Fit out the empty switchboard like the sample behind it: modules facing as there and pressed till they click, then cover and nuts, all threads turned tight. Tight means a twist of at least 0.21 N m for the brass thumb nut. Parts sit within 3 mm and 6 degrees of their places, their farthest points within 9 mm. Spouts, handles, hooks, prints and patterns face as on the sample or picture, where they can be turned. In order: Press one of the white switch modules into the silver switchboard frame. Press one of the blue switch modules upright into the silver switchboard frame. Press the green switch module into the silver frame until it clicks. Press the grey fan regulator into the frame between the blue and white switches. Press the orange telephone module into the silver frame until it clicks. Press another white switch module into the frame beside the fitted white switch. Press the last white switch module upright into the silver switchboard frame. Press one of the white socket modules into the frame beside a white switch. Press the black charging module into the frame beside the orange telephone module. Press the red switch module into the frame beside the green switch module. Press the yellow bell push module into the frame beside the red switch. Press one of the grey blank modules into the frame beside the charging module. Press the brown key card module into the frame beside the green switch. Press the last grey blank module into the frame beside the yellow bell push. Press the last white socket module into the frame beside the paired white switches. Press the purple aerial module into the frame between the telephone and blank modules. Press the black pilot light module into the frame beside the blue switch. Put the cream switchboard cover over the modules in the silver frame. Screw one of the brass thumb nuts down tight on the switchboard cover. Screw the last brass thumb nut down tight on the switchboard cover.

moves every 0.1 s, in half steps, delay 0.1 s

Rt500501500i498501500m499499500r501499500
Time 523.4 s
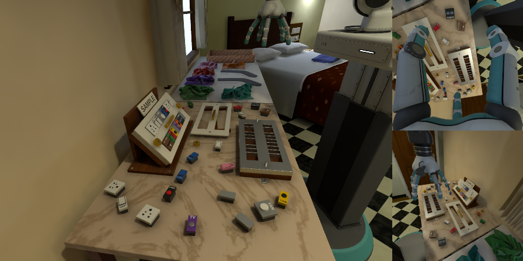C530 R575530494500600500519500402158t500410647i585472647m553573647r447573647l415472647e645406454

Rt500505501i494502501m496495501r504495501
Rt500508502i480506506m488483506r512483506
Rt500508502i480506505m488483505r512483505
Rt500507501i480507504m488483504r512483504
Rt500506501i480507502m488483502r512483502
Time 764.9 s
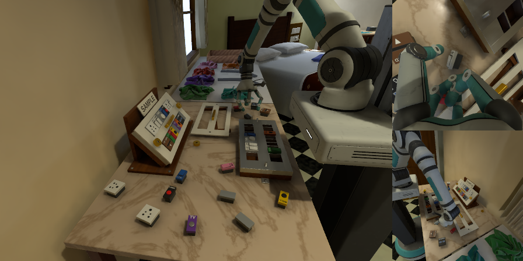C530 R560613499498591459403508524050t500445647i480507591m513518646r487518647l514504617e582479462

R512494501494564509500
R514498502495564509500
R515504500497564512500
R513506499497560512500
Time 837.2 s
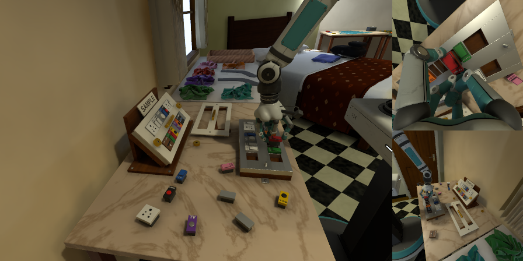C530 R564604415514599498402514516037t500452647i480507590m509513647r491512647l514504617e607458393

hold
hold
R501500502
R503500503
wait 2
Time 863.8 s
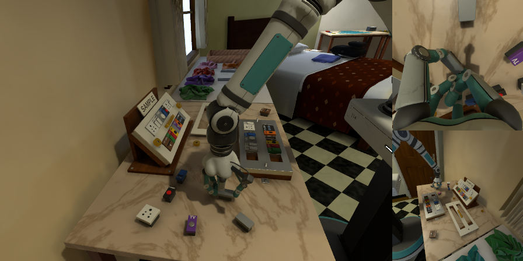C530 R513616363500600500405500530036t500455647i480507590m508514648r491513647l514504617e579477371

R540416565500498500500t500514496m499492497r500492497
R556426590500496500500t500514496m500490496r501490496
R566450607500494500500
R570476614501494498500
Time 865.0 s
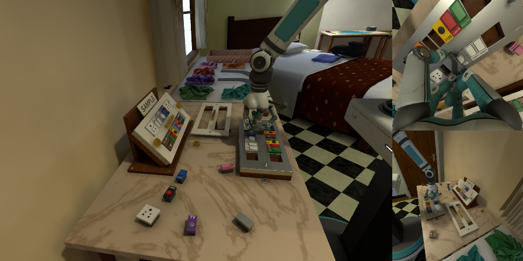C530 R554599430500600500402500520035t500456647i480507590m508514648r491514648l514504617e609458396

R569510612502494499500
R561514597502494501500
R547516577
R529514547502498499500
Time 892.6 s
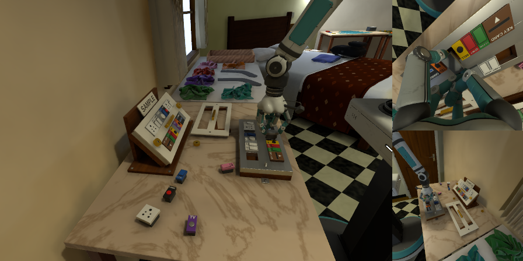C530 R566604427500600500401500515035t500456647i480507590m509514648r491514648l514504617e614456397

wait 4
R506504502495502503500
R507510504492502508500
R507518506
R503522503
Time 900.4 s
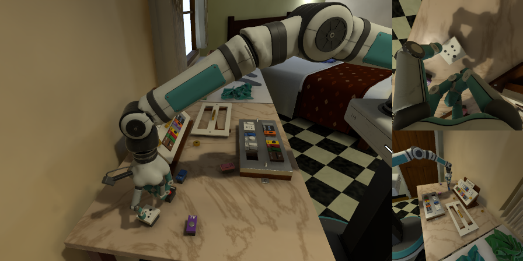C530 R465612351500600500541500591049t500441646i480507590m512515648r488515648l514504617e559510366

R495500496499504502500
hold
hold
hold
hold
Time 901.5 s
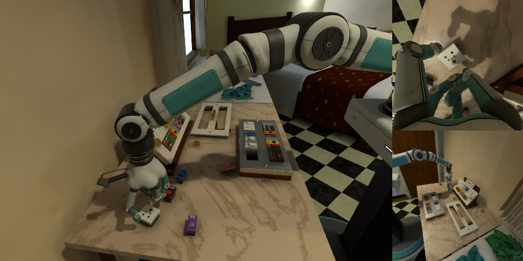C530 R463613350500600500543500590049t500441646i480507590m512515648r488515648l514504617e558514365

R505528504
R504526501
R504516501
R504508501
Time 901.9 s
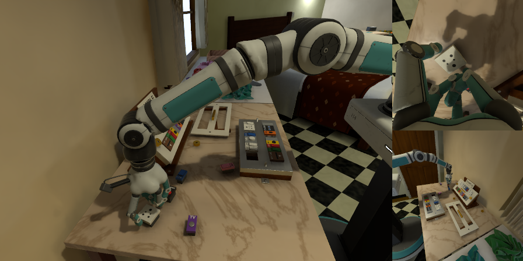C530 R463618351500600500543500590049t500441646i480507590m512515648r488515648l514504617e558516365

hold
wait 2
Rt500506500m497497499r503498499
hold
Rt500506500m497497498
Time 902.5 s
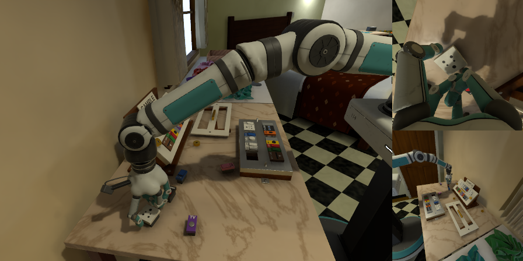C530 R464619351500600500543500590045t500444646i480507590m511514648r489514648l514504617e557517365

Rt500505500r502498499
Rt500505500
Rt500505500
Rt500505500
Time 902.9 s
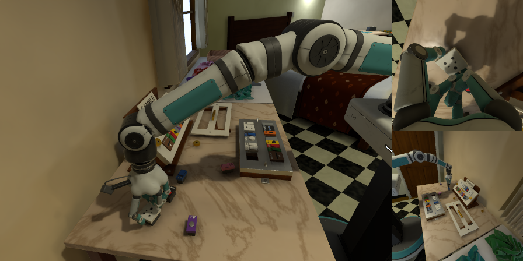C530 R464619351500600500543500590037t500450646i480507590m509512646r491512647l514504617e557517365

Rt500506500
Rt500507499m499499500r501499500
Rm499498500r501498500
Rt500507499r501497499
Rm500496499r501495498
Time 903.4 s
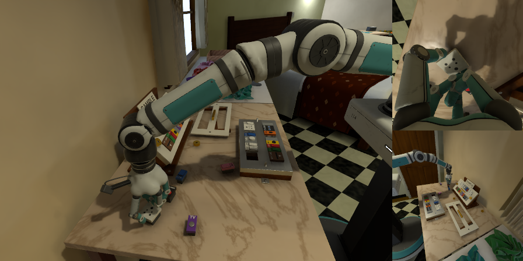C530 R464619350500600500543500590036t500453647i480507590m508513647r491513648l514504617e557517365

R501496502t500511498m500495498r501495497
R501482502t500513497m500494497r500494497
R507462504500498500500t500514497
R523438515500486500500t500514497m500493497r500492497
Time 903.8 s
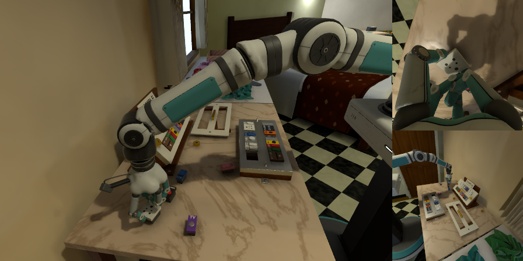C530 R463616351500600500543500590035t500455647i480507590m509513647r491513647l514504617e558516365

R542426528500474500500t500515496m500492496r501490496
R563444542500458500500m499490496r500490496
R581472553501446498500
R593488563501438498500
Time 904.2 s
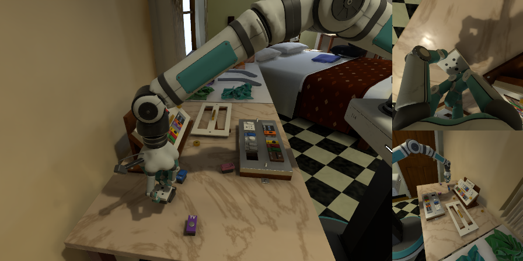C530 R474604358499600500519500598035t500456647i480507590m509513647r491513647l514504617e564498368

R605494572500430500500
R613496574501424498500
R614498575501422498500
R614500575501422498500
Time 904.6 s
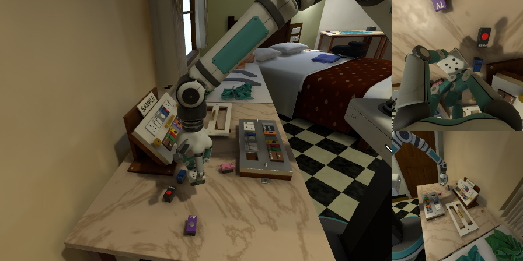C530 R497603373499600500465500594035t500455647i480507590m509513647r491513647l514504617e576479375

R614500577501422498500
R614498577501422498500
R614498575501422498500
R605500570501426498500
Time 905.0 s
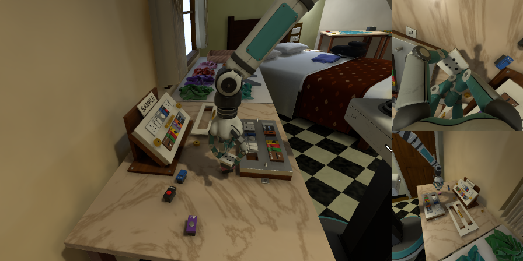C530 R522603390499600500418499558035t500455647i480507590m509513647r491513647l514504617e590467382

R593500563501436498500
R568500546501452498500
R541500526501472498500
R520498512502486499500
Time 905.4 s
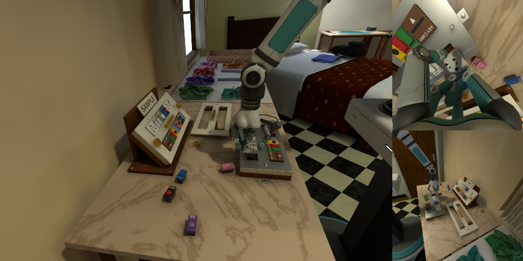C530 R540603402499600499402500519035t500455647i480507590m509513647r491513647l514504617e600460388

R507498506
hold
hold
hold
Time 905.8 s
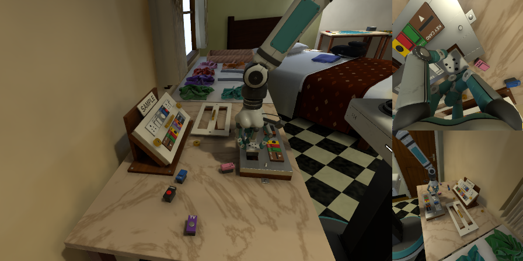C530 R541604403500600500401500515035t500455647i480507590m509513647r491513647l514504617e602460388

hold
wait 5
R504504501498502501500
R505510504497502503500
R505518504
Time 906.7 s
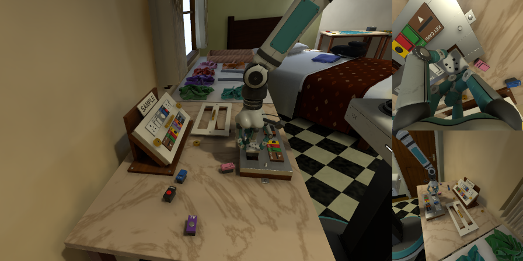C530 R541604403499600499401499516035t500455647i480507590m509513647r491513647l514504617e601460388

R504522501
R502518501
R502512501
R504510501
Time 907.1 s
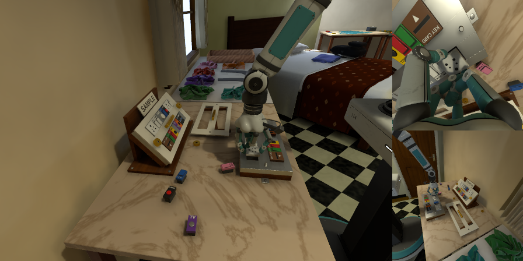C530 R542609403499600499401499516035t500455647i480507590m509513647r491513647l514504617e598462389

R502510501
R502510501
R502512501
hold
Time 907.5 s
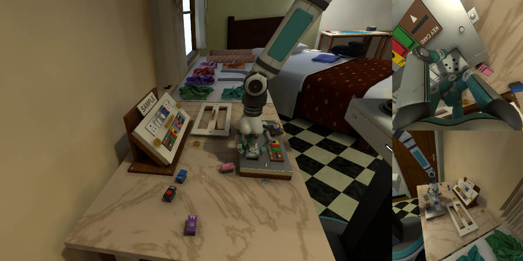C530 R542610403499600499401499516034t500455647i480507590m509513647r491513647l514504617e597463390

hold
R502502501499500502500
hold
hold
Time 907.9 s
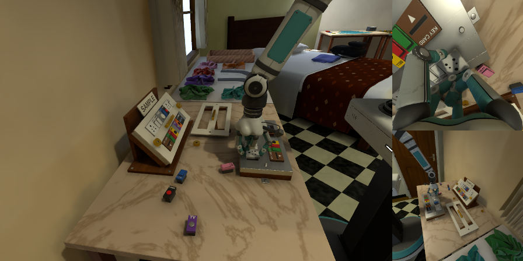C530 R542611403498600499401499516034t500455647i480507590m509513647r491513647l514504617e596463390

R502500501m500499500r501499500l501501498
R504498501t500509498r500499500
hold
hold
Rt500497500m502500500r498500500
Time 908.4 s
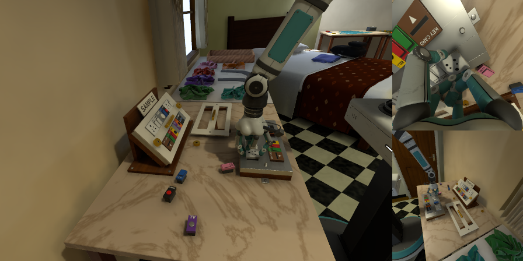C530 R542611403498600499401498516037t500456647i480507590m509515648r491515648l514504617e597463390

Rt500495501
Rm501500500r499500500
R502498501t500495501
Rt500497500
hold
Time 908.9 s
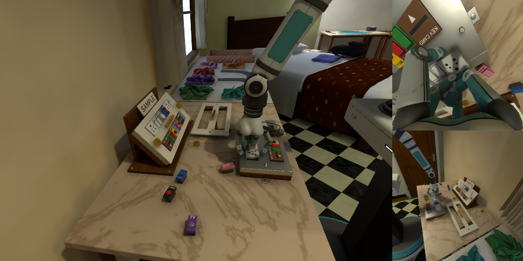C530 R542611403498600499401498516042t500450648i480507590m510515648r490515648l514504617e597463390

Rt500498500
Rt500498500
hold
Rt500498500
hold
Rt500498499
R502496501499500498500t500493499l503502496
R498480501499500487500
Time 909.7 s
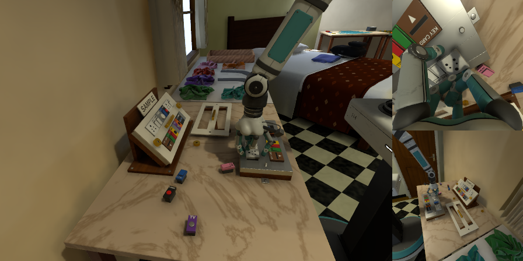C530 R542611403498600499401498516044t500446648i480507590m510515648r490516648l514504617e597463390

R498466501498500477500
R521474498497500474500t500499500l503501496
R545492494499500475500
R536510495498498483500
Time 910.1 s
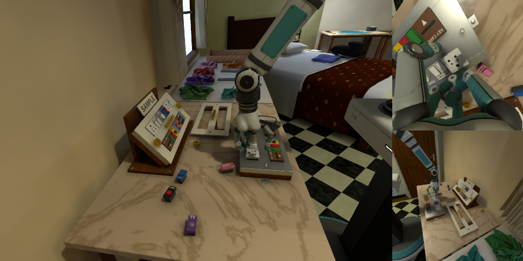C530 R544606402513599497402513516049t500440647i480507590m510516648r490516648l514504617e596463389

R513522499
R499532502500500500500
R499542502m500503502r499503502
R508540500m500504502r500504502
